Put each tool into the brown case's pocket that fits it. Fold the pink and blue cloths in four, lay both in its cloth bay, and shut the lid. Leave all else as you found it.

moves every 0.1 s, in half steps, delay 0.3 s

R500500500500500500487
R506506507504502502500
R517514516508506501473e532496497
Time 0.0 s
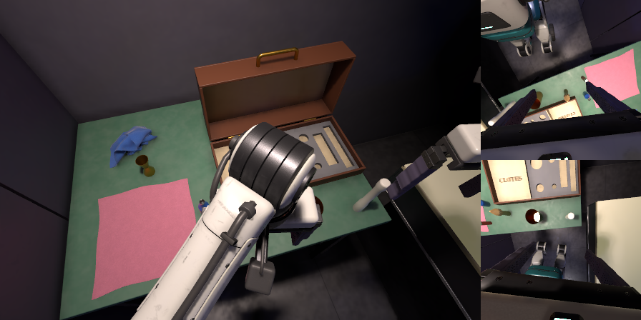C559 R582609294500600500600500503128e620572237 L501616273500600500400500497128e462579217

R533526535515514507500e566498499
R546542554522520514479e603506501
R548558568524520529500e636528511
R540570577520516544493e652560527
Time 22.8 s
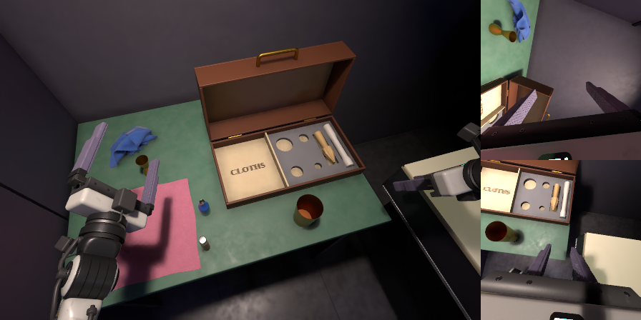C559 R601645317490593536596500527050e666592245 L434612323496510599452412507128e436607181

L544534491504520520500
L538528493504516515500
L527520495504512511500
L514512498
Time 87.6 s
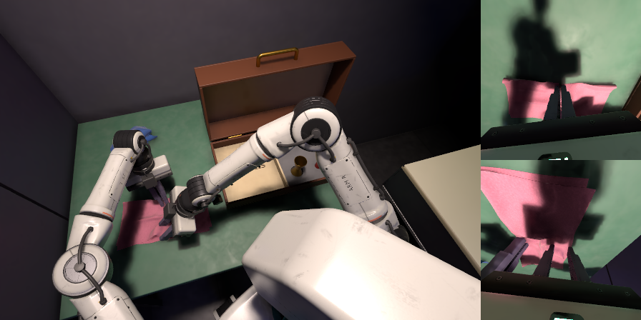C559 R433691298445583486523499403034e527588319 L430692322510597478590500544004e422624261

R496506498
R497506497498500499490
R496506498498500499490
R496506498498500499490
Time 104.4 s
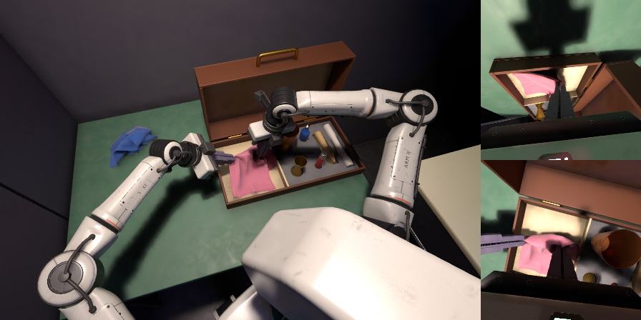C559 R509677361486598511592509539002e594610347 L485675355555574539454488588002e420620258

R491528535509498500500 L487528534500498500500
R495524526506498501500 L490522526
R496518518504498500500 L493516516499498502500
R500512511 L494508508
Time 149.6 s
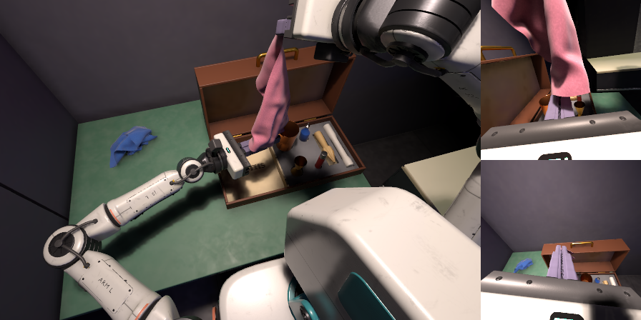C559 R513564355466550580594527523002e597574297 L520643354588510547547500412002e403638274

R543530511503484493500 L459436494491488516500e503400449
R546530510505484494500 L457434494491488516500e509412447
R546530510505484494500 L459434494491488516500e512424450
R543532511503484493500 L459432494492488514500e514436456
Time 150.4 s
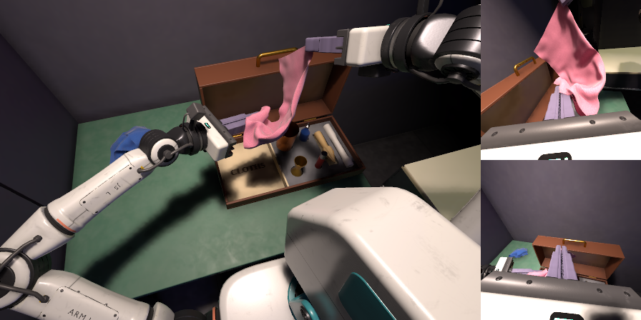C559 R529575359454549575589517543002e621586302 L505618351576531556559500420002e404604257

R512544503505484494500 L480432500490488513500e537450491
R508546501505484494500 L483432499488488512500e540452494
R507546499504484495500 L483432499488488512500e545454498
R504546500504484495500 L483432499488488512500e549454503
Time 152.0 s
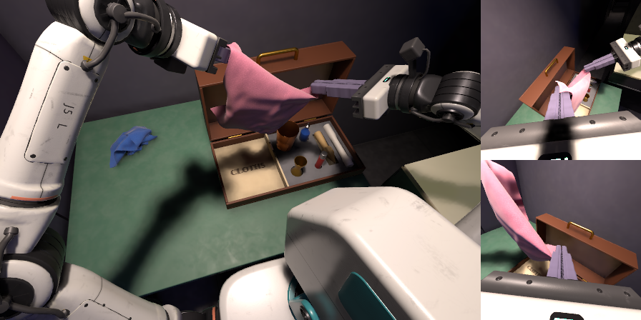C559 R537603360437547562570500572002e642611303 L491575349549564560578500437002e430577255

hold
hold
hold
hold
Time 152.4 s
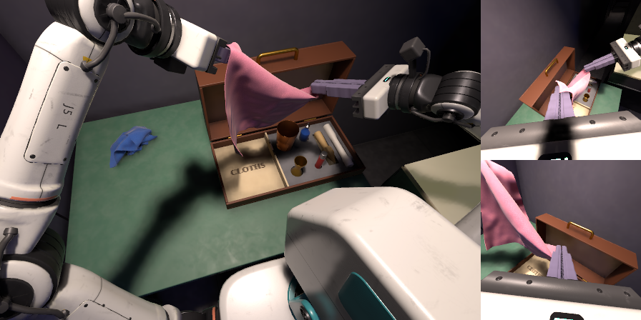C559 R537603360437547562570500571002e642611303 L491575349549564560578500437002e430577255

hold
hold
hold
hold
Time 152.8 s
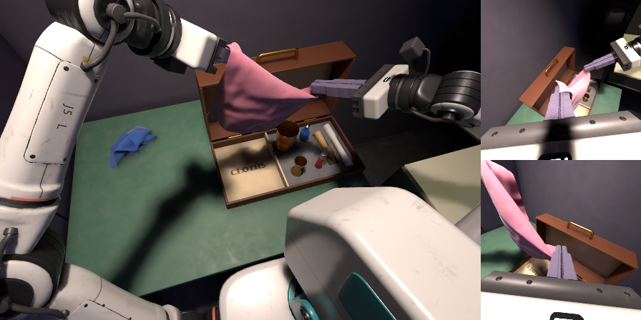C559 R537603360437547562570500571002e642611303 L491575349549564560578500437002e430577255

hold
hold
hold
hold
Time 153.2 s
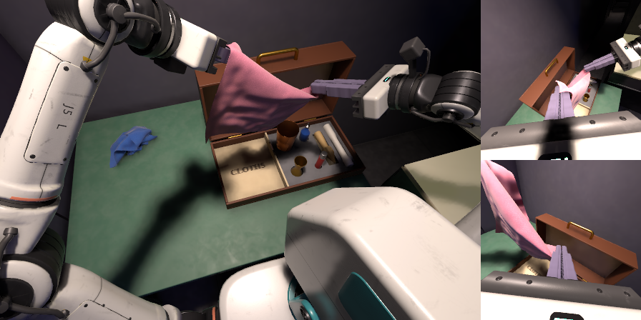C559 R537603360437547562570500571002e642611303 L491575349549564560578500437002e430577255

hold
hold
hold
hold
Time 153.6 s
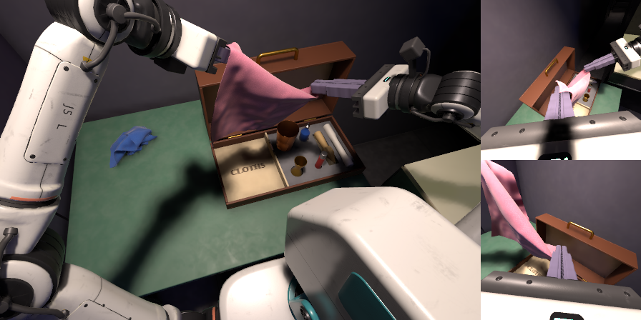C559 R537603360437547562570500571002e642611303 L491575349549564560578500437002e430577255

hold
hold
hold
hold
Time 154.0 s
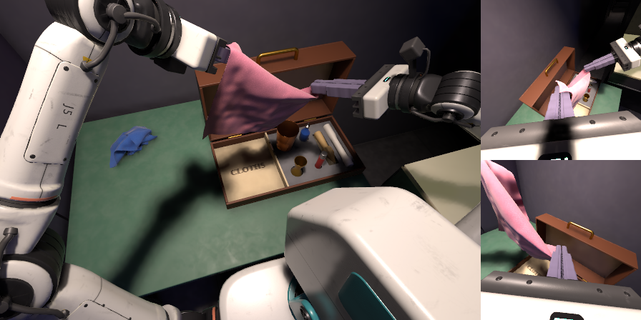C559 R537603360437547562570500571002e642611303 L491575349549564560578500437002e430577255

hold
hold
hold
hold
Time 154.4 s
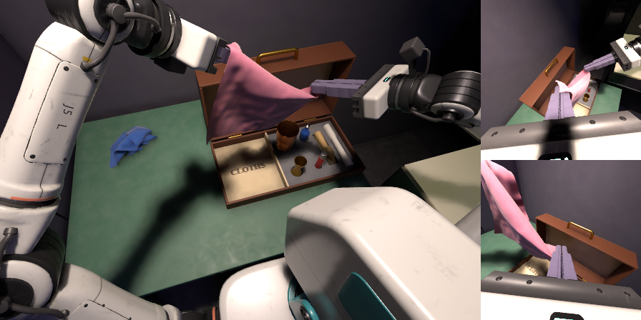C559 R537603360437547562570500571002e642611303 L491575349549564560578500437002e430577255

hold
hold
hold
hold
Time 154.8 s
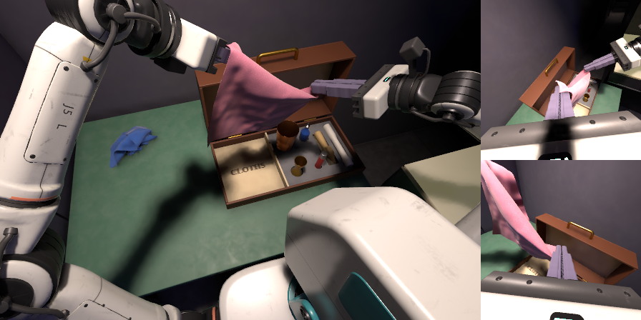C559 R537603360437547562570500571002e642611303 L491575349549564560578500437002e430577255

hold
hold
hold
hold
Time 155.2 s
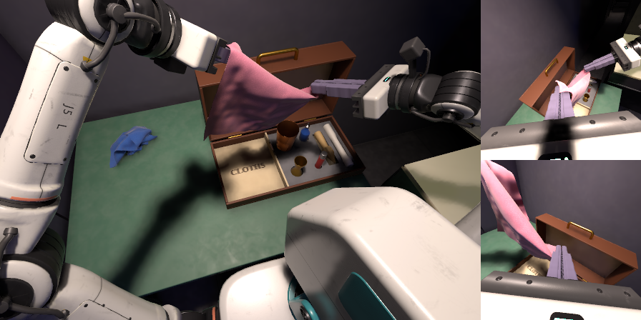C559 R537603360437547562570500571002e642611303 L491575349549564560578500437002e430577255

hold
hold
hold
hold
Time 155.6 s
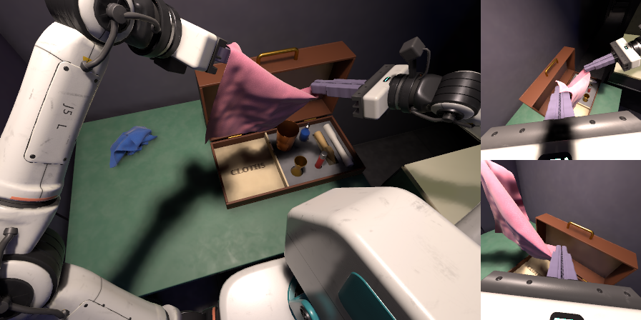C559 R537603360437547562570500571002e642611303 L491575349549564560578500437002e430577255

hold
hold
hold
hold
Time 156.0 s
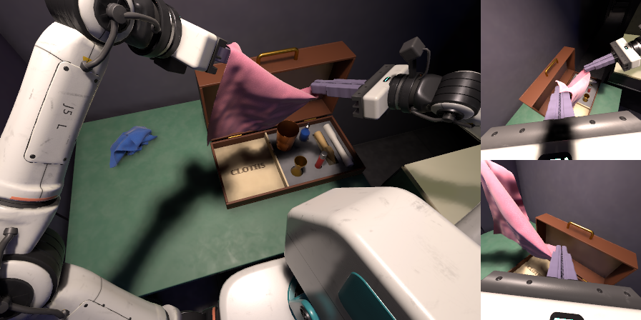C559 R537603360437547562570500571002e642611303 L491575349549564560578500437002e430577255

hold
hold
hold
hold
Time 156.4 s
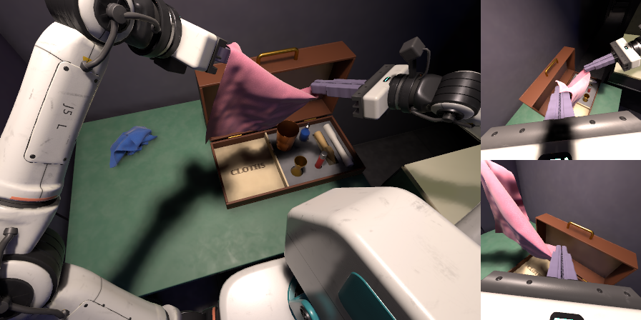C559 R537603360437547562570500571002e642611303 L491575349549564560578500437002e430577255

R499506497
R499514493497498501500
R497526488495496502500
R497534483492496503508
R496540480492496503500
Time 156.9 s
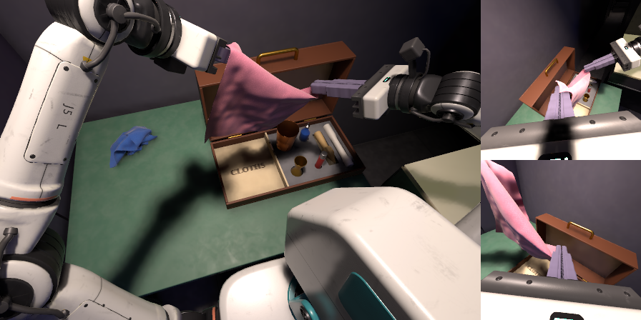C559 R537603360437547562570500571002e642611303 L491575349549564560578500437002e430577255

R496538480493496501521
R496532485495496502500
R498524490495498502526
R499518493492500503500
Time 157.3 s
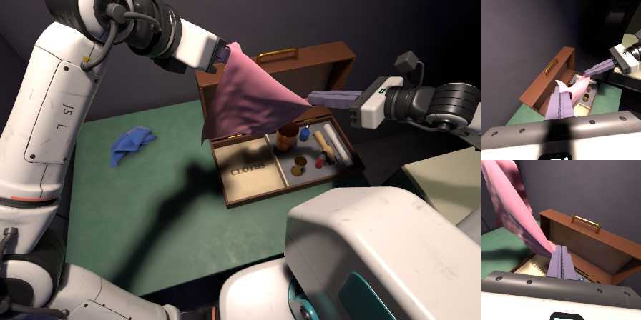C559 R537610357434549558568505573002e644614302 L491575349549564560578500437002e430577255

R498514495488504508500
R498514495476512520500
R498514490462520531500e509506489
R498514486447528540500
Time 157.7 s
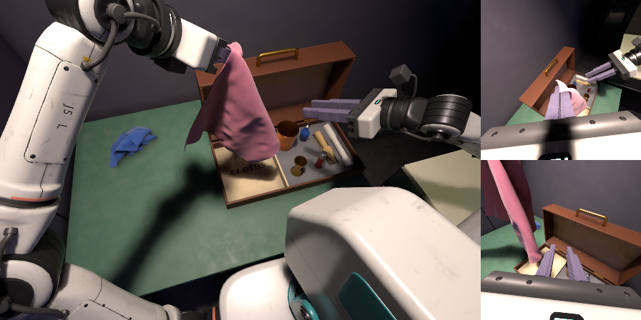C559 R536615354433550555567510574028e646617302 L491575349549564560578500437002e430577255

R495512482435534547503
R495516482427536550500
R495514482425536549500
R495514482424536547500
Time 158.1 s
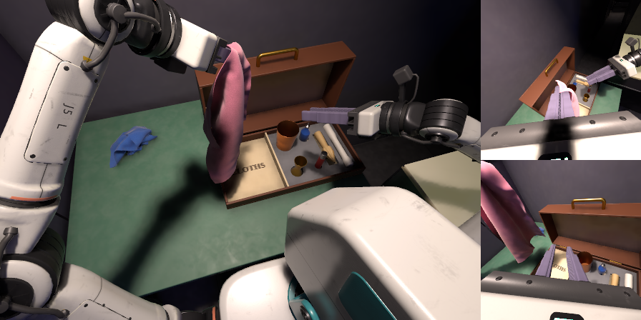C559 R535618352430550551571543557028e648618300 L491575349549564560578500437002e430577255

R495516482423536544504
R495516482421534543500e510508487
R495514482420534541500e510506487
R498514481419534538500e506508492
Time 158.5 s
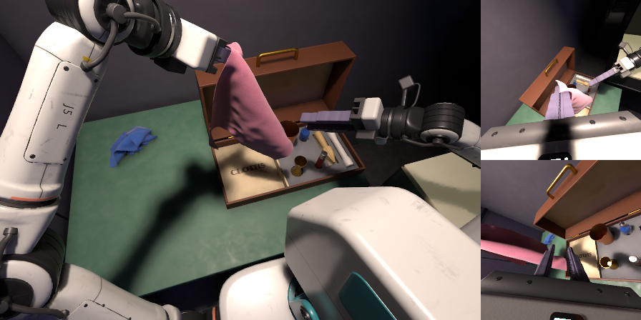C559 R534622348424549543555584501031e650621298 L491575349549564560578500437002e430577255

R496516480417534537500e507508490
R495516482416534534500
R497514483416534530500
R497512483422532526500
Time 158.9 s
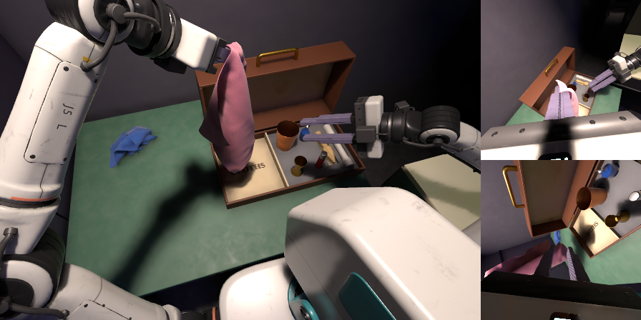C559 R533625344419548534521577440032e652623296 L491575349549564560578500437002e430577255

R496510485431528521500
R496508489449520516500
R498506495467512509500
R502504496485506504500
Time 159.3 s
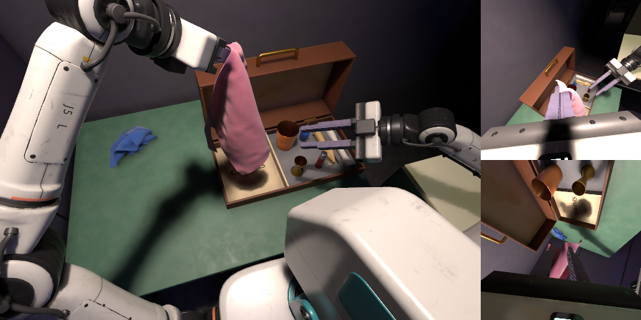C559 R532628340416547526487529405032e653625295 L491575349549564560578500437002e430577255

R501502498495502502500
hold
hold
hold
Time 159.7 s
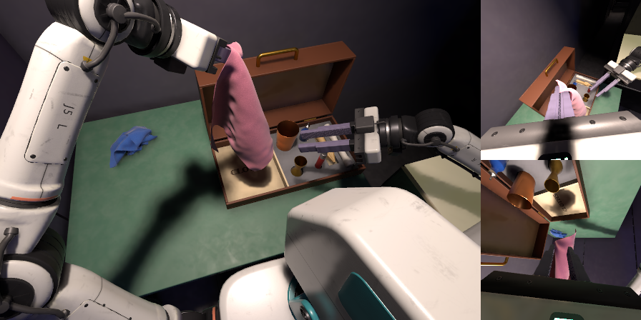C559 R532629339414547522475500403032e653626294 L491575349549564560578500437002e430577255

hold
hold
hold
hold
